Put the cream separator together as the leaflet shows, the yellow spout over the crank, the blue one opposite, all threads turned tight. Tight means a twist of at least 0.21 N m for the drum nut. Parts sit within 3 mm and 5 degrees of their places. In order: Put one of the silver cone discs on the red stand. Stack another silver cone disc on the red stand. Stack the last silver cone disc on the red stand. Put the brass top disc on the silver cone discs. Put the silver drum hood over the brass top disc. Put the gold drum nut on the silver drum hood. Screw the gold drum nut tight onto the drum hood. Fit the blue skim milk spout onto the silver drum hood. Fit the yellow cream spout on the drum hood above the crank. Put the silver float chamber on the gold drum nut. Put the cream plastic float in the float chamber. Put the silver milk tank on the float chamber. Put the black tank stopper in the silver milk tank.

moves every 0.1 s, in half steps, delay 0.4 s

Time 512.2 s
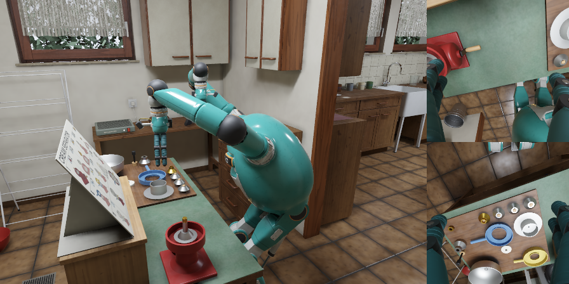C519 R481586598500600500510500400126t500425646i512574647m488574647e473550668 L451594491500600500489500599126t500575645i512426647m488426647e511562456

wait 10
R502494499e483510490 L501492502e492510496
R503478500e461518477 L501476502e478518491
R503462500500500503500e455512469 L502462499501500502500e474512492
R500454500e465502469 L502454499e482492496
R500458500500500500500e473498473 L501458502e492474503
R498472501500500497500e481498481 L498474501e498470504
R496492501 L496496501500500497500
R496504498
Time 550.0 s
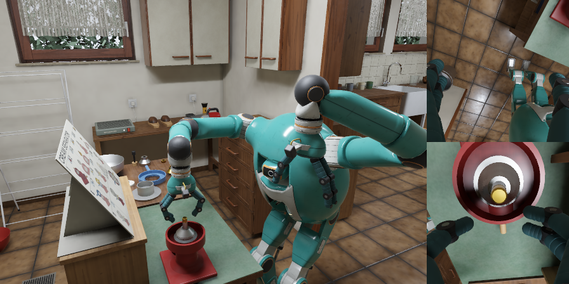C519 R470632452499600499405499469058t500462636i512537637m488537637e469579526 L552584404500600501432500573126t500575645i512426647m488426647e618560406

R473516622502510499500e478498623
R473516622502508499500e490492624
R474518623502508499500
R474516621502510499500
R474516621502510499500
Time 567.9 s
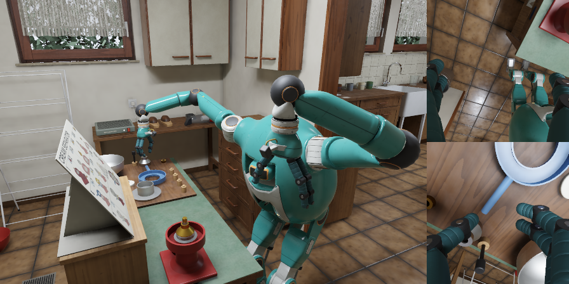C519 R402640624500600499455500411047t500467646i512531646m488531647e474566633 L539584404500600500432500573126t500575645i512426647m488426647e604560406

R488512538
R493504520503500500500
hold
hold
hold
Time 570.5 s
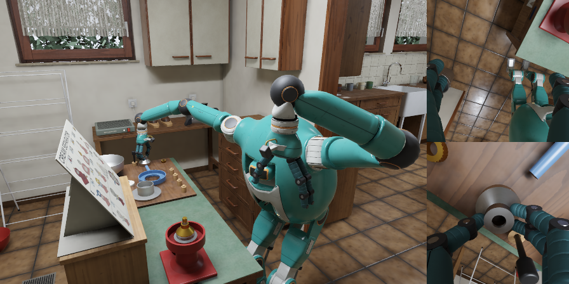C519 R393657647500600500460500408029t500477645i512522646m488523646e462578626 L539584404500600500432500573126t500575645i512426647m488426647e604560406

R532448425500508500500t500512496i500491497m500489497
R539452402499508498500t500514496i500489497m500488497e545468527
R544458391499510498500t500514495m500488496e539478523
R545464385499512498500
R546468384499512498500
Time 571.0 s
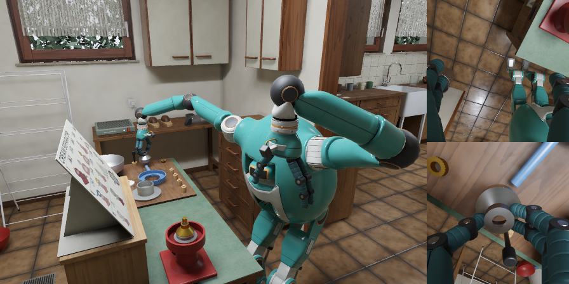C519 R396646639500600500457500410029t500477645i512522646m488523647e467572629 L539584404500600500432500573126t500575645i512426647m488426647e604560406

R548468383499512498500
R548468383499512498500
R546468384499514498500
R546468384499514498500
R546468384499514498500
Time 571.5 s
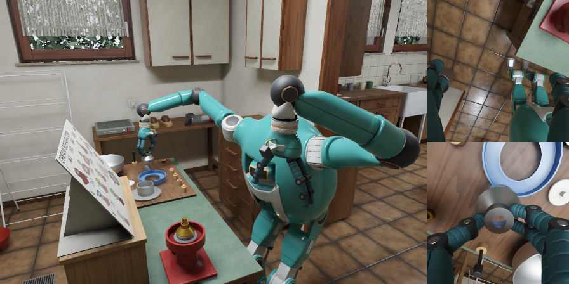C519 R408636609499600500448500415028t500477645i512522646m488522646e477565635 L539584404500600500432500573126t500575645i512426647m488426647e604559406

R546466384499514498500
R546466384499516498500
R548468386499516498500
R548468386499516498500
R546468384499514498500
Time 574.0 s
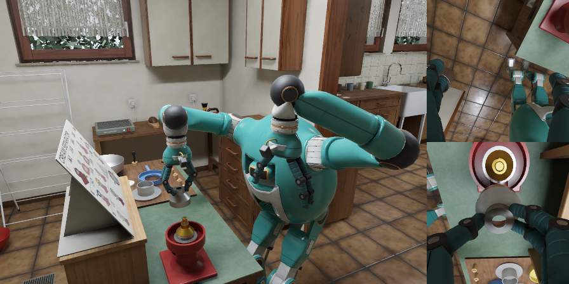C519 R470610452500600501408500460028t500477645i512522646m488522646e459567526 L539584404500600500432500573126t500575645i512426647m488426647e604560406

hold
hold
hold
R499512498
R498528497e495508504
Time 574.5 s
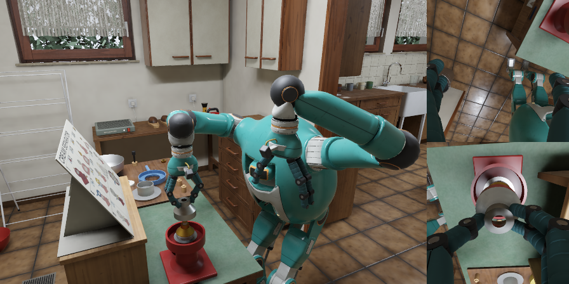C519 R474612441500600500408500462028t500477645i512522646m488522646e470569513 L539584404500600500432500573126t500575645i512426647m488426647e604560406

R499544498
R500548500
R500554500
R500550500
R500544500
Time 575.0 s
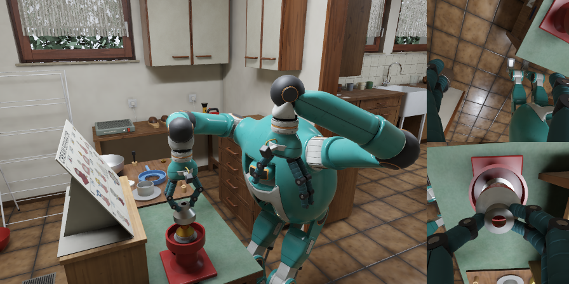C519 R473616440499600500408499462028t500477645i512522646m488522646e469570513 L539584404500600500432500573126t500575645i512426647m488426647e604560406

R500530500
R500516500
hold
hold
hold
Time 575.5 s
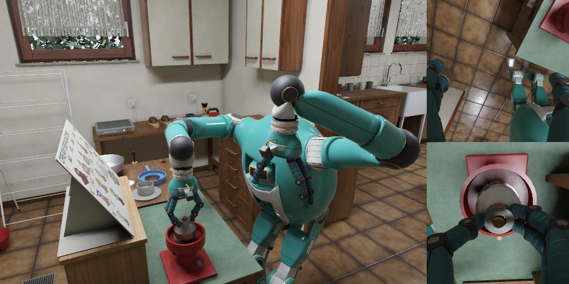C519 R473629440499600500408499462028t500477645i512522646m488522646e466577514 L539584404500600500432500573126t500575645i512426647m488426647e604560406

Rt500507498i500494498m500494498
Rt500499500i500499500m500499500
Rt500498500i500502500m500501500
Rt500498500i500503500m500503500
Rt500497500i500504500m500504500
Rt500494500i500507500m500507500
hold
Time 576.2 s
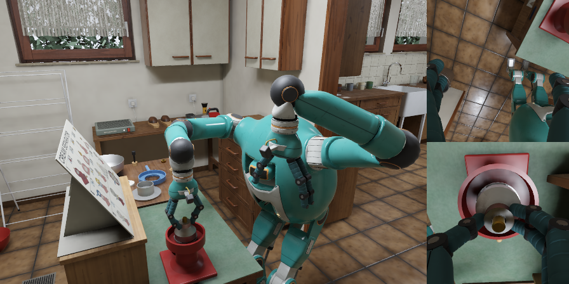C519 R473631440499600500408499462029t500476645i512522646m488523646e466578514 L539584404500600500432500573126t500575645i512426647m488426647e604560406

hold
hold
Ri500501500
hold
R500498500
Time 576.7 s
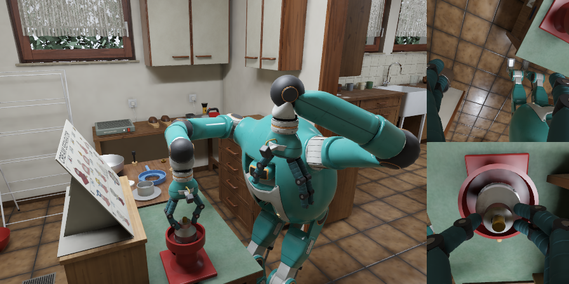C519 R473631440499600500408499462042t500470646i512529646m488529647e466578514 L539584404500600500432500573126t500575645i512426647m488426647e604560406

R500496500
R500494500
R499482506
R497460512
R491450532
R485456558e461470551
R480474587500500497500e440478581
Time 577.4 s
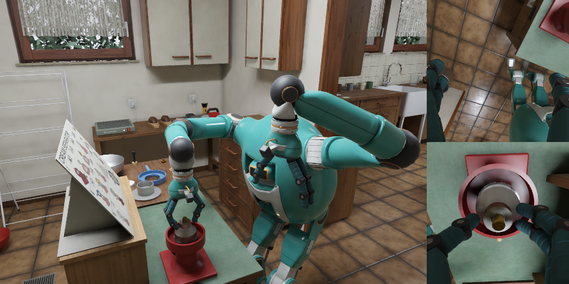C519 R473630440499600500408499462045t500468645i512530646m488531647e466578514 L539584404500600500432500573126t500575645i512426647m488426647e604560406

R473494609
R470512621
R468522625
R468524625502498499500
R469524627e466506622
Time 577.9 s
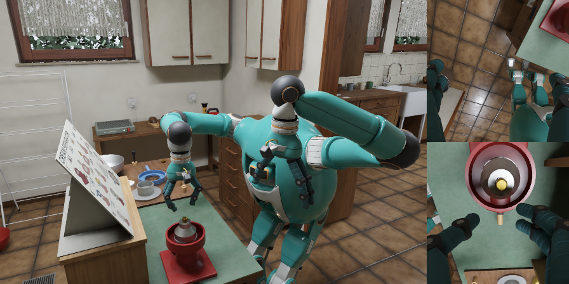C519 R470620452500600499408499462045t500468645i512530646m488531647e458572525 L539584404500600501432500573126t500575645i512426647m488426647e604560406

R468526628e477500631
R468526628e488508633
R469524627502498499500e498506633
R468524625
R468524625
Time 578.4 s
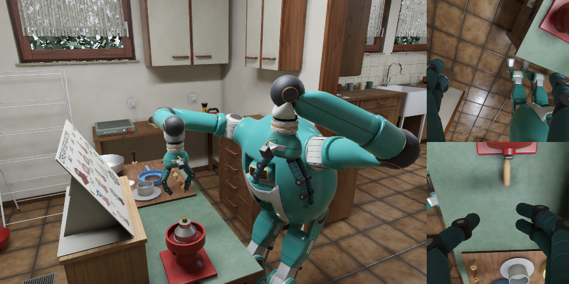C519 R462624486500600499408500461045t500468645i512530646m488531647e443574558 L539584404500600501432500573126t500575645i512426647m488426647e604560406

R468522625500498500500
R468524625
R468524625
R468522625
R466522626501498502500
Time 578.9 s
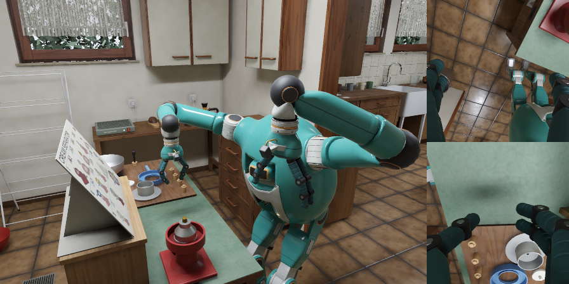C519 R454631521500600499408500460045t500468645i512530646m488531647e445575595 L539584404500600501432500573126t500575645i512426647m488426647e604560406

R466524626
R466524626e590474565
R468524625e583480553
R468524625500498500500e577482540
R466524626e567484530
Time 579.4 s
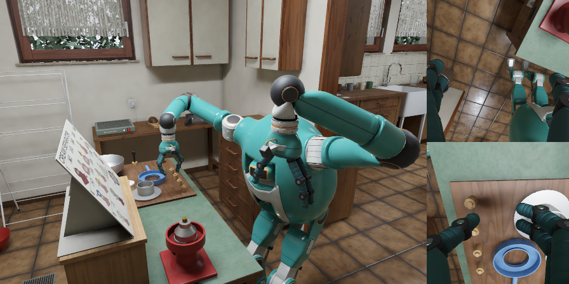C519 R446637555500600499409500458045t500468645i512530646m488531647e465569626 L539584404500600501432500573126t500575645i512426647m488426647e604560406

R466524626e554488523
R466522626501498502500e543492515
R469524627e531496512
R468524625e519502509
R466522626e509506506
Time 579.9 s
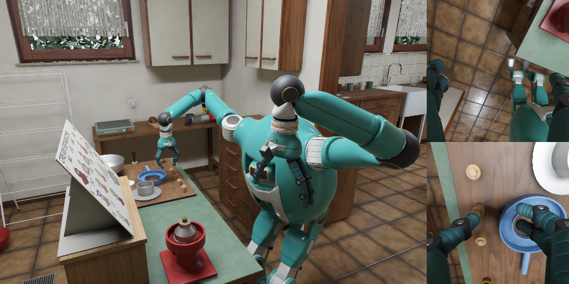C519 R437644590501600499409500458045t500468645i512530646m488531647e487563640 L539584404500600501432500573126t500575645i512426647m488426647e604560406

R468524625e497512502
R467522621501498502500e488514501
R472520610e480516500
R476518592e479516498
R482514570
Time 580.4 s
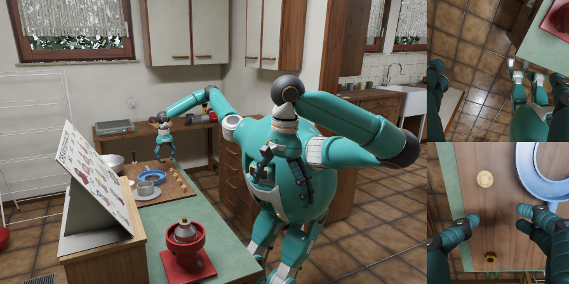C519 R429650624501600499410500457045t500468645i512530646m488531647e494563643 L539584404500600501432500573126t500575645i512426647m488426647e604560406

R488510551
R491506532503498500500
R495502514
hold
hold
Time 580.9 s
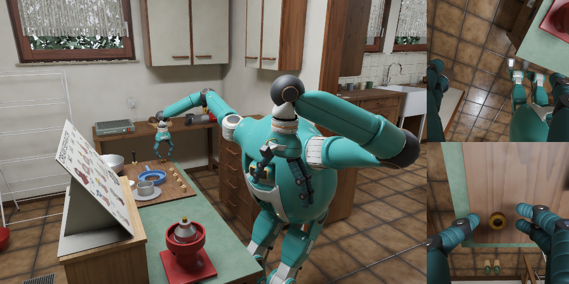C519 R423655651501600499410500456045t500468645i512530646m488531647e490567643 L539584404500600500432500573126t500575645i512426647m488426647e604560406

R498508501501502502500t500504500i500496500m500496500
R496520505t500503500i500498500m500498500
R495532504t500508498i500495499m500494499
R497536502t500502500i500499500m500498500
R498532501t500507499i500495500m500494499
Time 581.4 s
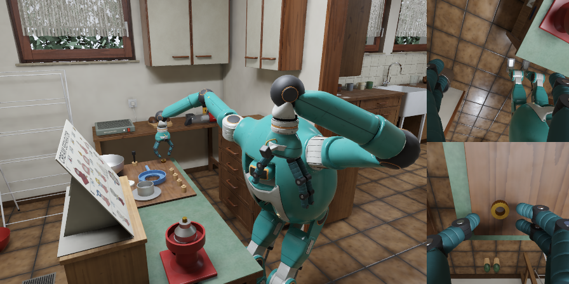C519 R421656656500600500410500456045t500468645i512530646m488531647e488568642 L539584404500600500432500573126t500575645i512426647m488426647e604560406

R500522503t500499501i500499501m500500501
R500512500
Rm500502500
hold
hold
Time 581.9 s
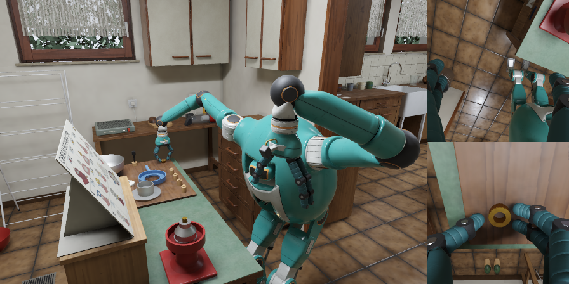C519 R421664656500600500410500456033t500475645i512526646m488525646e484570641 L539584404500600500432500573126t500575645i512426647m488426647e604560406

Rt500508500i500491500m500491500
R498500501t500512500i500488500m500489500
Rm500489500
Rt500504499i500497499m500498499
Rt500508496i500494497m500495498
Rt500514493i500490495m500491496
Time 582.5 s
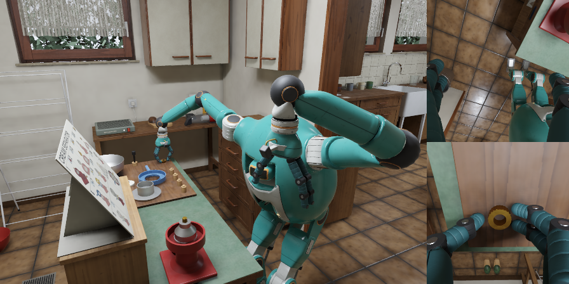C519 R421665656500600500410500456029t500477646i512523647m488523647e484570641 L539584404500600500432500573126t500575645i512426647m488426647e604560406

Rt500514494i500489496m500489496
Rt500515494i500488496m500488496
Rt500514495
hold
hold
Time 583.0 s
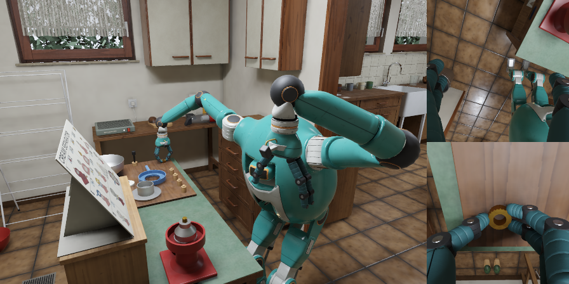C519 R420665657500600500410500456020t500482645i512518646m488519646e483570641 L539584404500600500432500573126t500575645i512426647m488426647e604560406

R501482494500494500500
R503466488500488500500
R507454470500480500500
R511450447500472500500
R514450418500462500500
R517454395500454500500e530488507
R521462383500446500500e521494505
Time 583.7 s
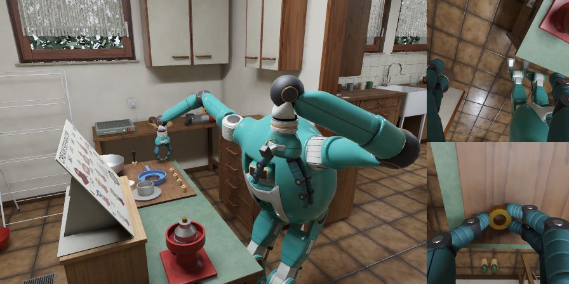C519 R421662655500600500412500452020t500482645i512518646m488519646e485569641 L539584404500600500432500573126t500575645i512426647m488426647e604560406

R522466377500442500500e508496501
R523468376499438498500e496498498
R523468376499434498500e485502496
R523470376500432500500e474504492
R523468376500430500500e463506487
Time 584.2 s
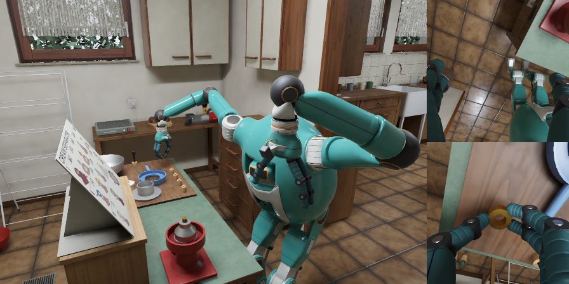C519 R424649632499600500436500423020t500482645i512518646m488519646e493565643 L539584404500600500432500573126t500575645i512426647m488426647e604560406

R523468376499428498500e453510480
R522468377499426498500e443512473
R523470376500424500500
R523468376500422500500
R523468376499422498500
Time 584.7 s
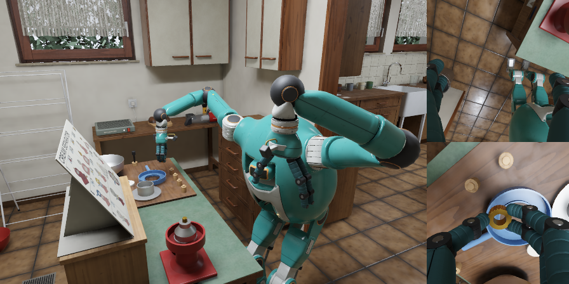C519 R430641599499600501493501400020t500482645i512518646m488519646e489566642 L539584404500600500432500573126t500575645i512426647m488426647e604559406

R522468377499422498500
R522470377500422500500
R522470377500422500500
R523468379500422500500e432498401
R523468379498422501500
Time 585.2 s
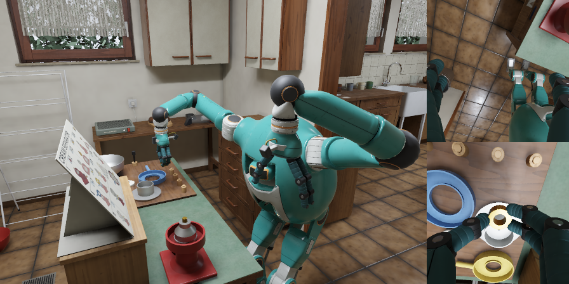C519 R436632565500600501561501421020t500482645i512518646m488519646e470568631 L539584404500600500432500573126t500575645i512426647m488426647e604560406

R523470376498422501500
R526474377500424500500
R528476375500424500500
R530480376500426500500e482498377
R534484378498428501500e494494378
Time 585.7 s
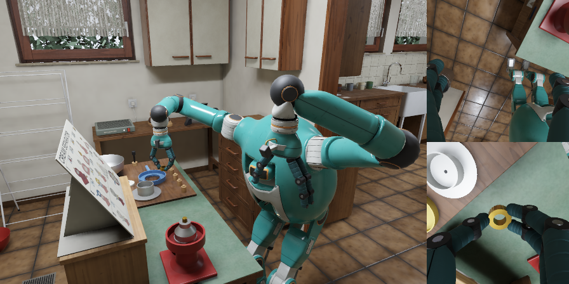C519 R442624532499600500598501483020t500482645i512518646m488519646e450570605 L539584404500600500432500573126t500575645i512426647m488426647e604559406

R537486378498430501500
R540494379500434500500
R544496378498436501500
R546502380498440501500e535506382
R550506382497442500500e546502384
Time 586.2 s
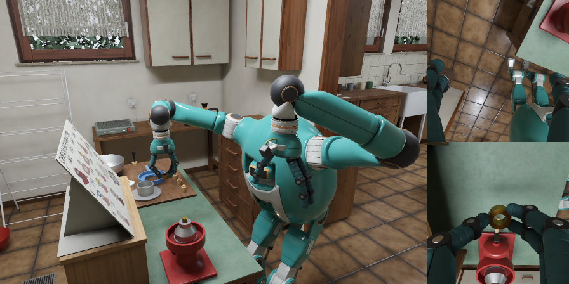C519 R449618498500600501586500551020t500482645i512518646m488519646e443570571 L539584404500600500432500573126t500575645i512426647m488426647e604560406

R552512385498448501500e555506390
R551514393498454501500e561508398
R544516411498464501500e559510415
R537514428498474501500e553510434
R527510448498486501500e543506454
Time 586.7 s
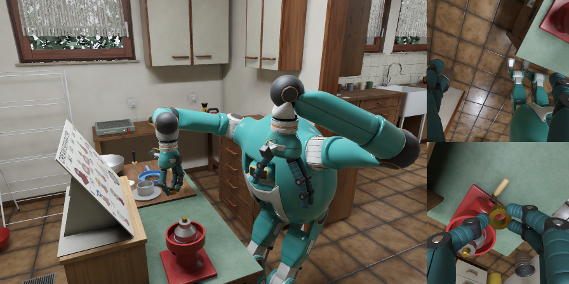C519 R462618462500600501539499592020t500482645i512518646m488519646e454572531 L539584404500600500432500573126t500575645i512426647m488426647e604559406

R518508464e532502469
R510504480
hold
hold
hold
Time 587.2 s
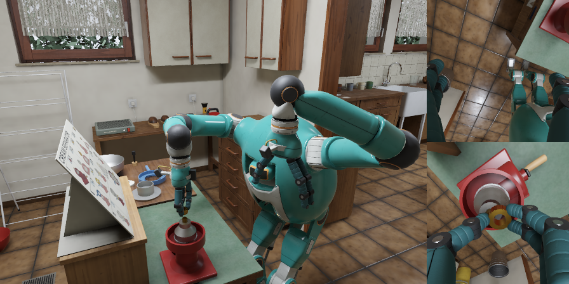C519 R472621442500600501515499599020t500482645i512518646m488519646e466574515 L539584404500600500432500573126t500575645i512426647m488426647e604560406

R498502501
R500506500
R497510500
R497512500
R497512500
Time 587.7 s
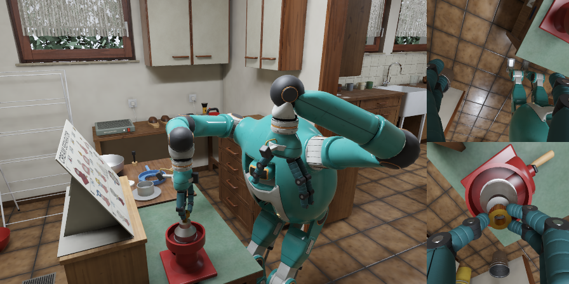C519 R473622440499600500515500599020t500482645i512518646m488519646e468574513 L539584404500600500432500573126t500575645i512426647m488426647e604560406

R500510500
R500510500
R500508500
hold
hold
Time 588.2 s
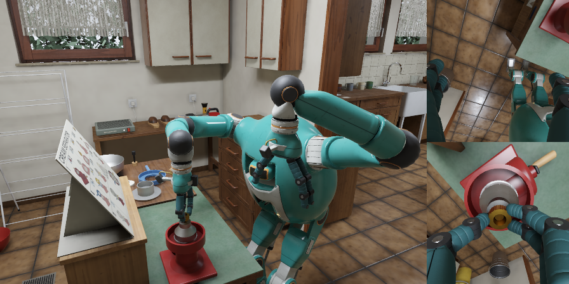C519 R473624440500600500515500599020t500482645i512518646m488519646e468575513 L539584404500600500432500573126t500575645i512426647m488426647e604560406

R498504501499544498500
R498504501499588498500
R498504501500606500500e500494500
R498504501502608499500
R498504501502608499500
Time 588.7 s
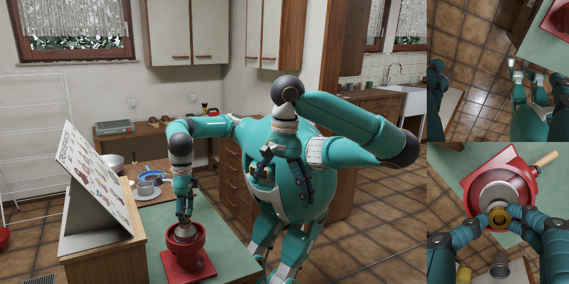C519 R473625440499600500519500598020t500481645i512518646m488519646e468576513 L539584404500600500432500573126t500575645i512426647m488426647e604560406

R498504501500608500500
R498504501500606500500e500490503
R498504501499608498500
R498504501500608500500
R498504501500608500500
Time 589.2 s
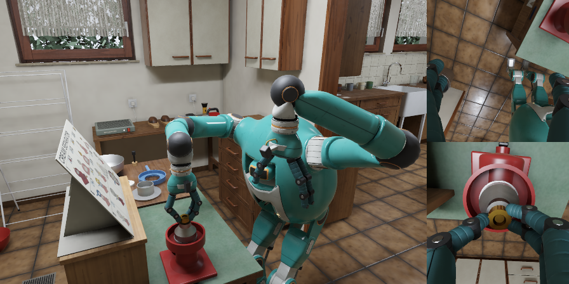C519 R473626440500600501591500540020t500482645i512518646m488519646e467575513 L539584404500600500432500573126t500575645i512426647m488426647e604560406

R498504501500608500500e500492503
R498504501500608500500
R498504501502606499500
R498504501502606499500
R498504501500608500500e500492503
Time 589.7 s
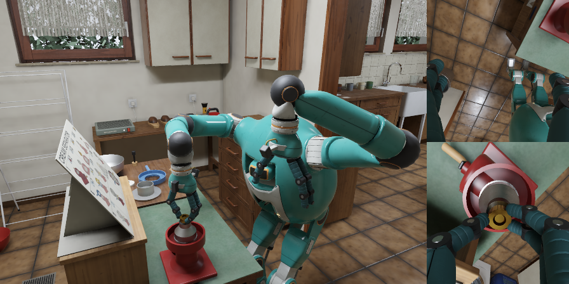C519 R473626440500600500584500445020t500482645i512518646m488519646e467574514 L539584404500600500432500573126t500575645i512426647m488426647e604560406

R498504501500608500500
R498504501500608500500
R498504501500608500500e502492499
R498504501500608500500
R498504501502608499500e504490499
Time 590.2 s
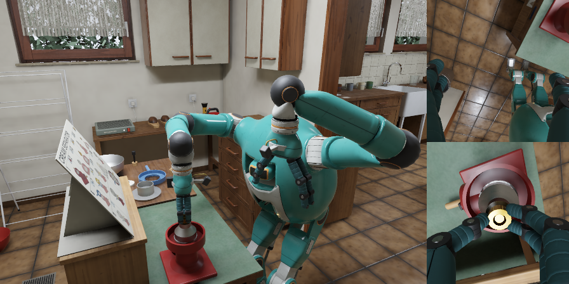C519 R473626441500600500491500400020t500482645i512518646m488519646e467571515 L539584404500600500432500573126t500575645i512426647m488426647e604560406

R498504501502606499500
R498504501500606500500
R498504501500608500500e503490500
R498504501500608500500
R497504500502608499500
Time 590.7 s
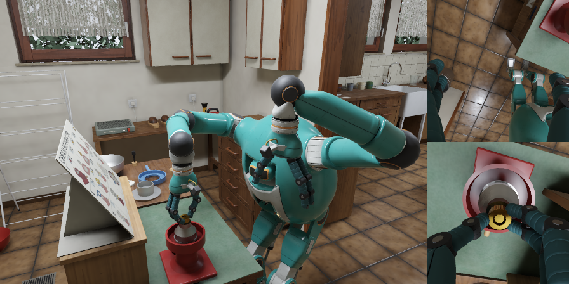C519 R473626440500600500417500445020t500481645i512518646m488518646e468570514 L539584404500600500432500573126t500575645i512426647m488426647e604560406

R497504500500608497500e505490496
R498504501500608500500
R498504501500602500500
R498504501500574500500
R498504501502544499500
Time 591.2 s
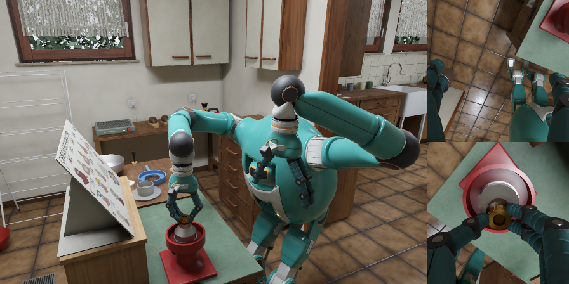C519 R473626440500600500408500540020t500481645i512517646m488518646e469567514 L539584404500600500432500573126t500575645i512426647m488426647e604560406

R498504501502530499500e506494501
R498504501500526500500
R498504501500524500500
R498504501500526500500
R501504502502526499500e507490500
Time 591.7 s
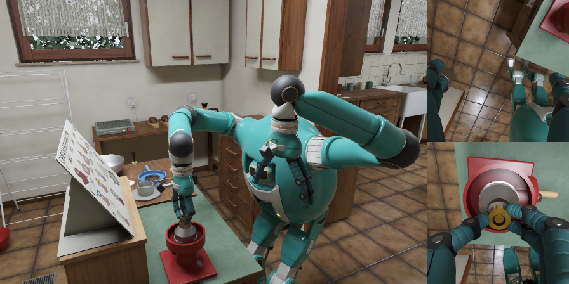C519 R473626440500600500454500589020t500481645i512517646m488518646e470565514 L539584404500600500432500573126t500575645i512426647m488426647e604560406

R501506502502524499500e530460493
R498504501500518500500e530456497
hold
hold
hold
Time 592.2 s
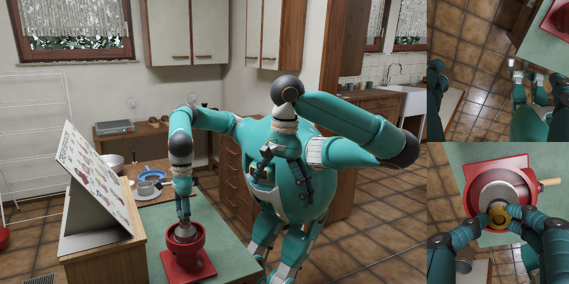C519 R473626440500600500476500597019t500481645i512517646m488518646e472563514 L539584404500600500432500573126t500575645i512426647m488426647e604560406

R500500500
hold
hold
hold
hold
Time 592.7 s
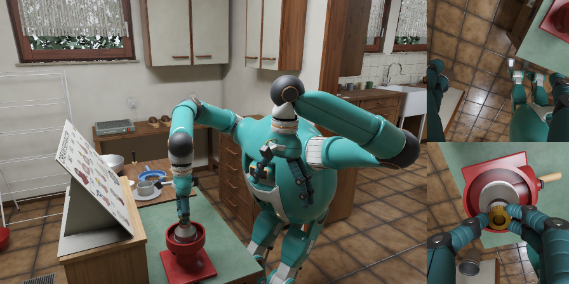C519 R473626440500600500481500598019t500481645i512517646m488518646e476558514 L539584404500600500432500573126t500575645i512426647m488426647e604560406

R500500500
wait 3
R500502500500496500500t500509497i500494498m500493498
R498504501500486500500t500502500i500499500m500499500
R498504501500446500500t500499500i500501500m500501500
R501504502500406500500t500498500i500502500m500503500
R501504502500388500500t500497500i500504500m500504500e490512500
R500500500500384500500
R501500502500382500500t500498499m500501500
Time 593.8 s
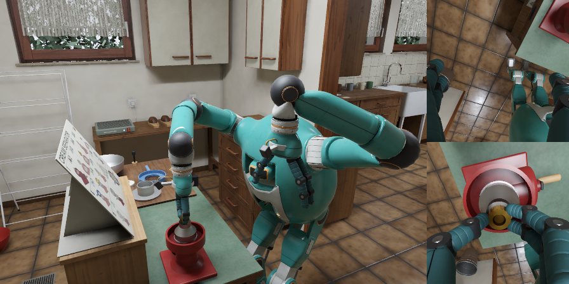C519 R473626440500600500477500597020t500481646i512518646m488518646e475558514 L539584404500600500432500573126t500575645i512426647m488426647e604560406

R501500502500382500500i500502500m500501500e490514503
R500500500498382501500
R500498500498382501500t500499500
R498500501500384500500m500501500e494510499
R498500501501384502500
